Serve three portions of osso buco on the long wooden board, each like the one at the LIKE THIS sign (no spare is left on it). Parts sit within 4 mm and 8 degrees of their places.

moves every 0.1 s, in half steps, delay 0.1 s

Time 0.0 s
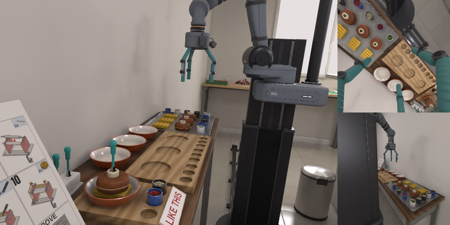C512 R529525518500600500597500474128e583426520

hold
B504500500
B516500500
B531500500
B545500500
B554501501
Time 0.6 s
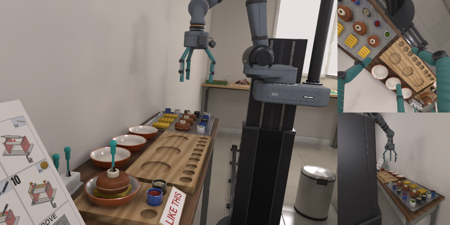C512 R527525511500600500597500474128e582426514

B558501501
B556500500
B551500500
B541500500
B528500500
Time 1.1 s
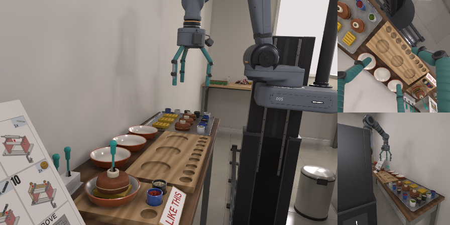C512 R519525481500600501597500474128e574426485

B512500500
hold
hold
hold
hold
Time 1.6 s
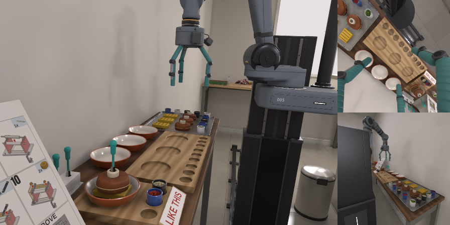C512 R518525477500600500597500474128e572426478

hold
hold
hold
R500502500
R500514498e500512500
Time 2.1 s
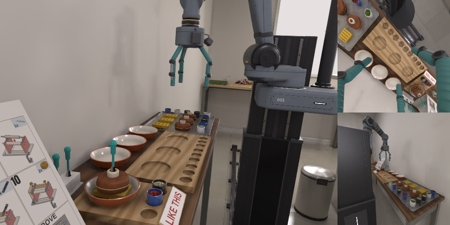C512 R518525476500600500597500474128e572426478

R500528500e500530500
R500542500e500542500
R500552500e498544500
R500552500e496544500
R500546500e500542500
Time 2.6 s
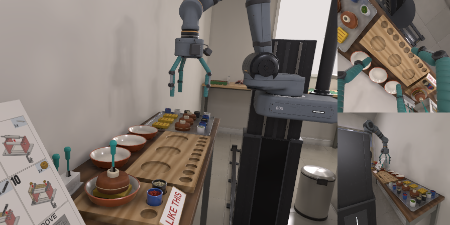C512 R518537476500600500597500474128e571437478

R500540500e502542500
R500540500e502542500
R500538500e502542500
R500528500e506540500
R500512500e506524500
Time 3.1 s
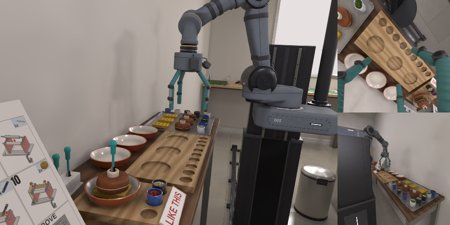C512 R518547476500600500597500474128e571446478

hold
hold
hold
R500502500
R498502498500500500460
R485508485502504504460
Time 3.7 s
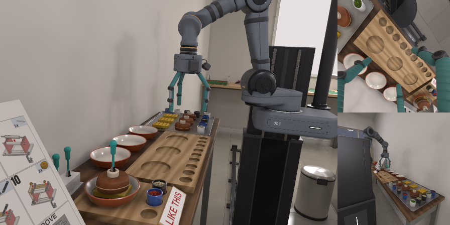C512 R518548476500600500597500474128e572449478

R466518466504510508460
R447526445507516512460
R434532434507518514460
R430534430509520515460
R430534428509520517460
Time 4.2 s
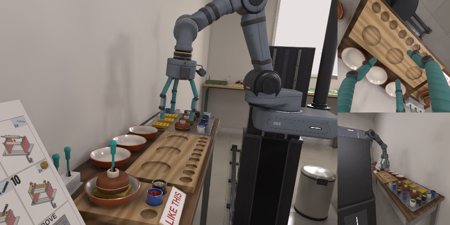C512 R507553465493600505593508464099e564452471

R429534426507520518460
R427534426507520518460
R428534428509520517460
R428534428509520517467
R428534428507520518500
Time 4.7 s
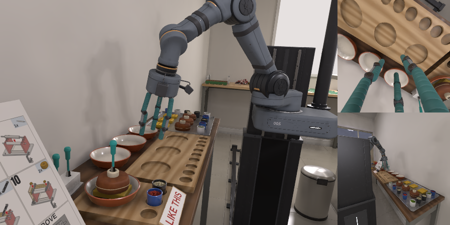C512 R488563446482597516582524448053e551463453

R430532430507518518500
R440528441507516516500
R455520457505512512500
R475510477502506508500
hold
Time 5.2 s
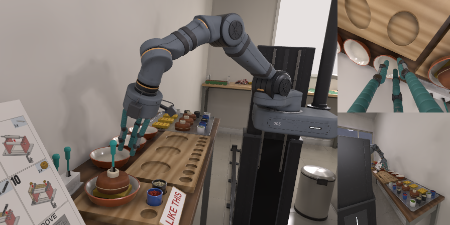C512 R472571429473593527569538438029e540481438

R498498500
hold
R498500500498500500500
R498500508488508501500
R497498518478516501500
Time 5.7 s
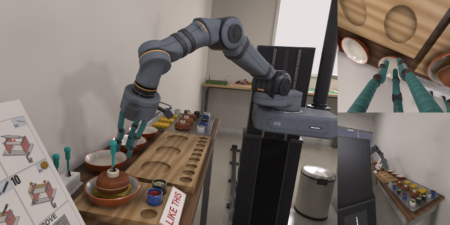C512 R471571428472592527568539438030e539482437

R497498522472520502500
R497498520472522500500
R497498520472522500500
R497498520472520500500
R497498522472520500500
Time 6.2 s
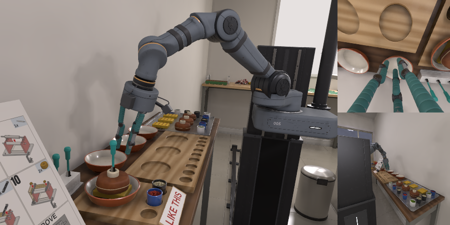C512 R470570433475596509554522419030e539475448

R495498520472522500500
R495498520470522500500
R497498520470520500500
R495498520472520502500
R497500518472520502500
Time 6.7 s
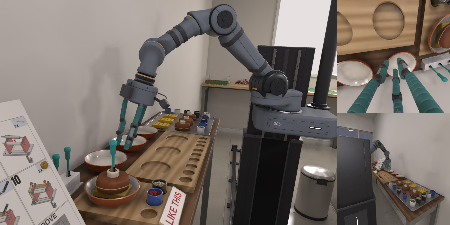C512 R469570439474596488537498407029e539470459

R497504518476518499500
R495508516482514499500
R497506510490508501500
R500502504496502500500
hold
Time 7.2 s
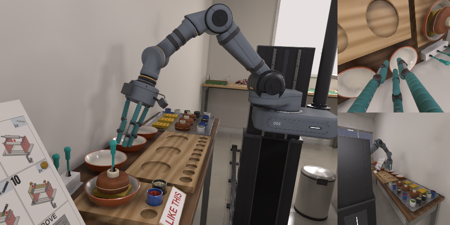C512 R468571444471592474523481405030e538469467

hold
R496524496
R492548492
R490552493
R492542494
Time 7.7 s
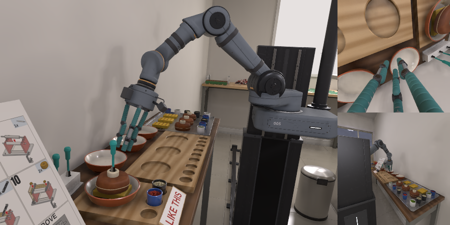C512 R468576443471592474523480405030e536472467

R496524496
hold
hold
R500498500500500500470
hold
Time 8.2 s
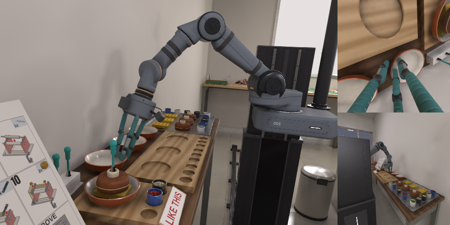C512 R466582442471592474523480405029e533475466

R500500500
hold
hold
hold
hold
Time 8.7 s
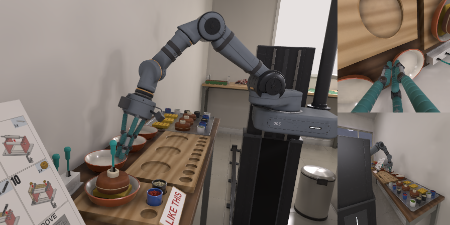C512 R466582442471592474523480405011e533475466

hold
hold
hold
R508482500
R520466499
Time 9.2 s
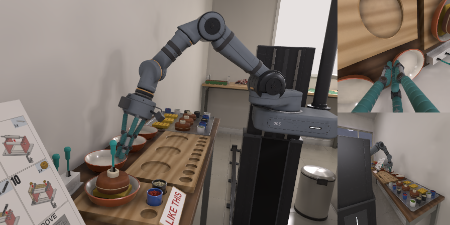C512 R466581442471592474523480405010e533475466

R548462497
R578470493
R596480492
R604488492
R604492492
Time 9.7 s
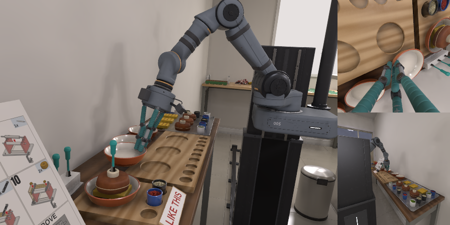C512 R484574441470592474523480405010e546465465

R598494492
R578502495
R554510497500500500500
R526508498
hold
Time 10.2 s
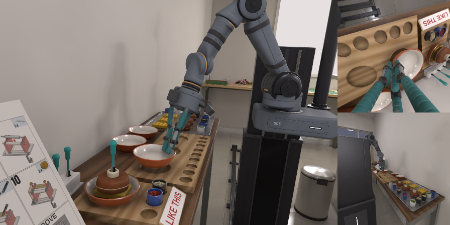C512 R505574439470592474523480405010e562458461

R502500502
hold
R500498500
R500500500
R500512498498500502500
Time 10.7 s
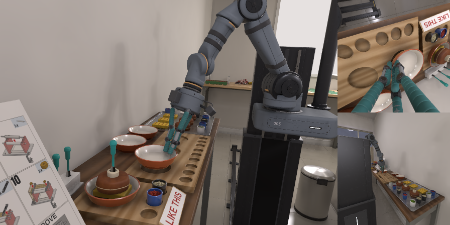C512 R506574439471592474523481405010e562458461

R500522498496500504500
R500522500
R500516502
R500508502
R500502500
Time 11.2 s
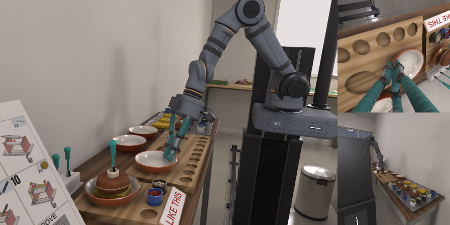C512 R506580439470591473523479405010e561462460

hold
hold
R500500498500500500516
hold
R500500500
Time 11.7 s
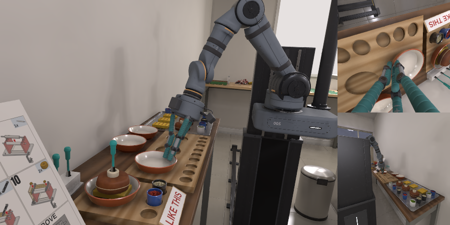C512 R506580439470591473523480405011e561463460

hold
hold
hold
R500490502
R504470504
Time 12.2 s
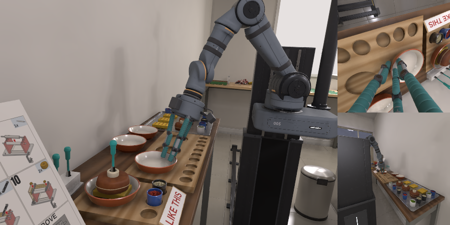C512 R506579439470591473523479405025e561462460

R501460518
R490464539
R474474560500500498504
R458486575
R451494585
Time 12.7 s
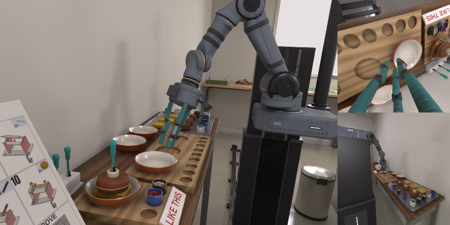C512 R502571449469591473523480405029e563457466

R449496587
R451496585502500500500
R451496583
R449496583
R449496585500500500500
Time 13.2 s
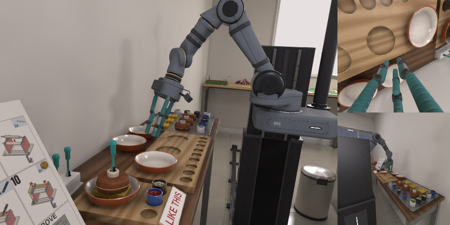C512 R489570473470592474523480405030e552459480

R456502575
R469510552
R482510529
hold
R498500502
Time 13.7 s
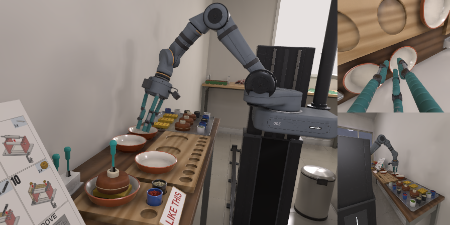C512 R480571487471592473523480405030e543463492

hold
hold
R498524496
R496548492502502498500
R494552492
R492540494500500500500
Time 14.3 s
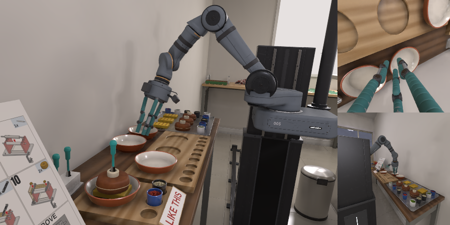C512 R479576487471592474522480405030e541466492

R496522496
hold
R500500500
R500500500500500500470
hold
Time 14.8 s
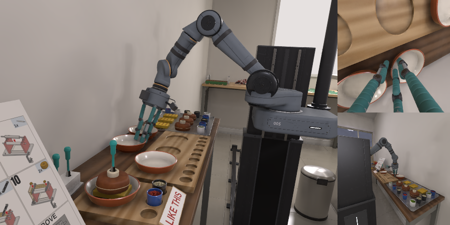C512 R478582486471592474523480405030e538470492

hold
hold
hold
hold
hold
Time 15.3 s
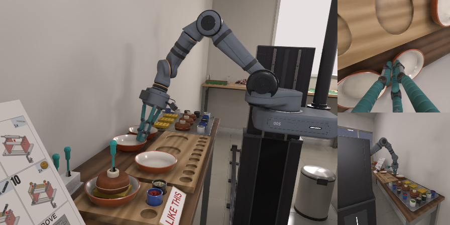C512 R478582486471592474523480405011e538470492

hold
hold
hold
R506482498
R518466495
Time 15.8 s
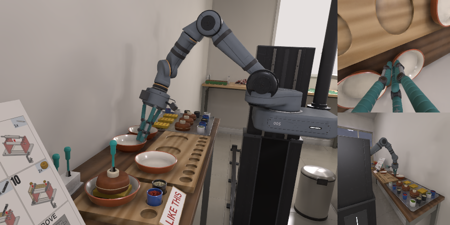C512 R478582486471592474522480405010e538470492

R545464487
R575470479
R593480474
R599488474
R597492474
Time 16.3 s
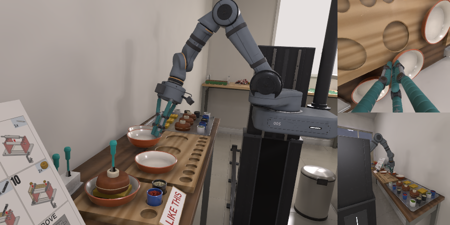C512 R496574481470592474522481404010e551461487

R593494474
R575502479
R551508485
R526508492
hold
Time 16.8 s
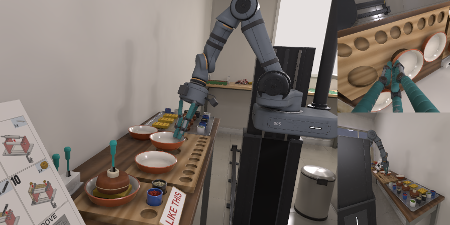C512 R515574476471592474522481405010e565456481

hold
hold
R500512500498500504500
R500524498
R502524498
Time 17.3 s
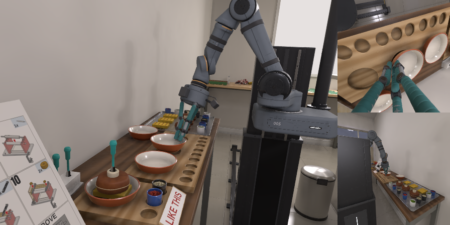C512 R516576476470592474523480405010e565456481

R500518500498500502500
hold
hold
hold
R502500500500500500500
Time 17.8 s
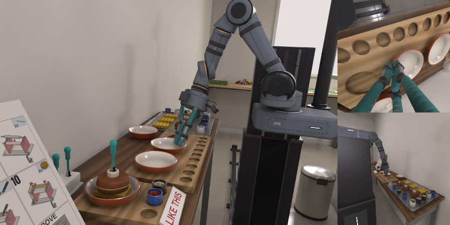C512 R516580476470591473523480405010e563459483

R502500500500500500516
R500500500
hold
hold
hold
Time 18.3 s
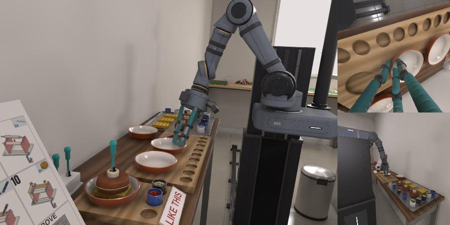C512 R516580476470591473523480405025e563459483

hold
R500498500
R504480502
R504464508
R496460528
R481468549500500498504
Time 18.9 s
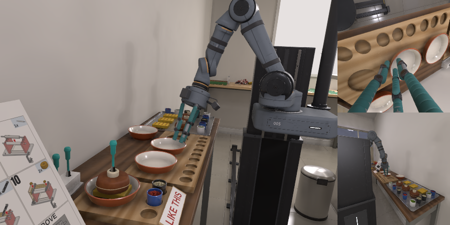C512 R516575476470591473523480405026e565457482

R464480568
R455490581
R451494585500500500500
R449496587
R449496587
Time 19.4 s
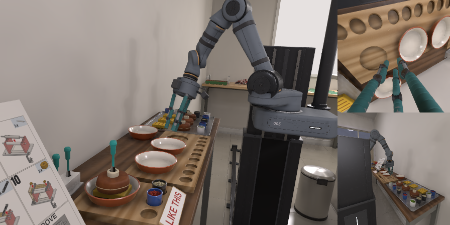C512 R507570495471592473523480405030e560456493

R449496585
R451496583502500500500
R453498581
R462506564
R474510542
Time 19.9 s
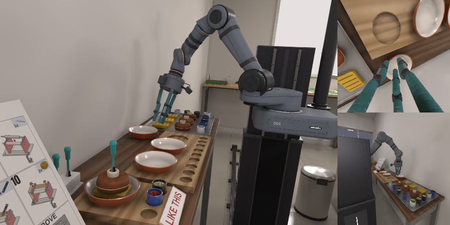C512 R493569518472592474523480405030e549462509

R487508519
R496502504
R500500500
hold
R500504500
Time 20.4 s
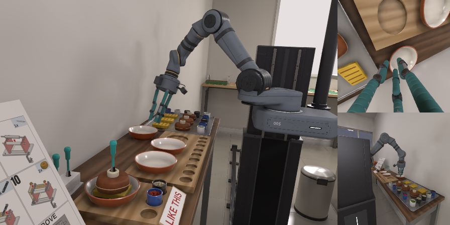C512 R490571524471592474523480405030e546465514

R498524496
R494544492
R491550490
R494542494
R496522498
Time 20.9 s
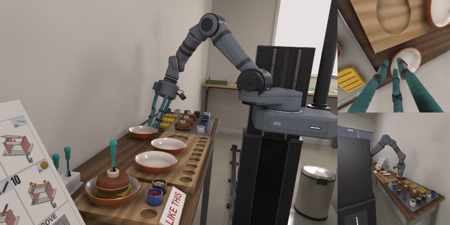C512 R489579522471592474523480405030e543469515

R498506500
hold
R500500498500500500470
hold
R500500500
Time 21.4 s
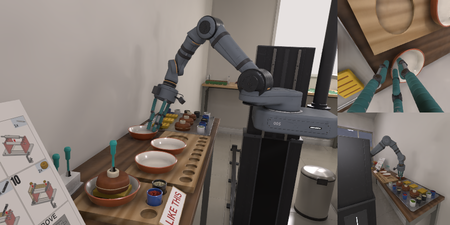C512 R488582522471592474523480405028e542471515

hold
hold
hold
hold
hold
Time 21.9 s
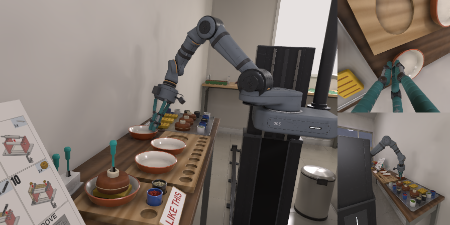C512 R488582522471592474523480405010e542471515

hold
hold
R506482498
R518466495
R547464487
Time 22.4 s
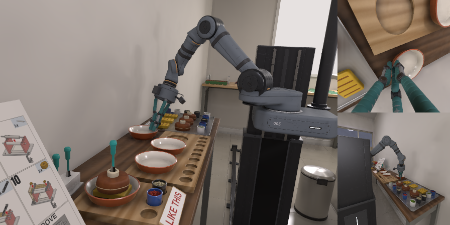C512 R489581522471592474523480405010e543470515

R575470479
R591480475
R597488472
R599492474
R593492474
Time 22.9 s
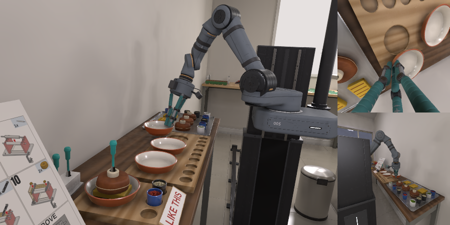C512 R508574517470592475523481404010e557460508

R575500479
R551508485
R524508493
hold
R502500500
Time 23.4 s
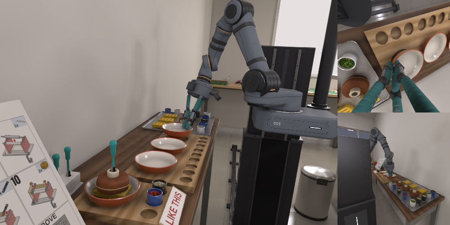C512 R525574512471592474523481405010e566456504

hold
R500500500498500502500
R500512500
R502524500498500504500
R502526498
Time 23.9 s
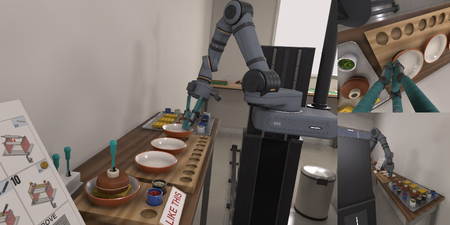C512 R525575512471592474523480405010e565457505

R502520500
hold
hold
R500500500
hold
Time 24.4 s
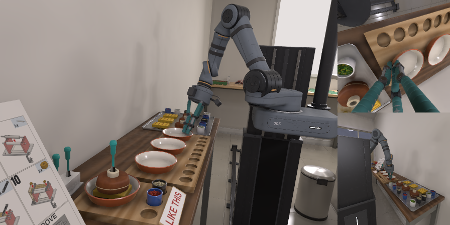C512 R526580512470591473523480405010e564460508

R500502500500500500516
hold
hold
hold
hold
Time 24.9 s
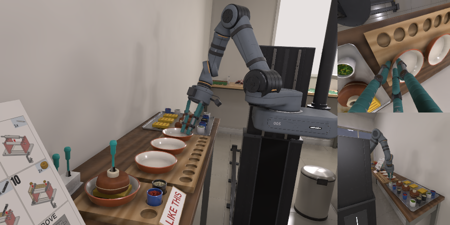C512 R526580512470591473523480405025e564460508

hold
R500496500
R502478504
R505460510500498500500
R497460522502488498500
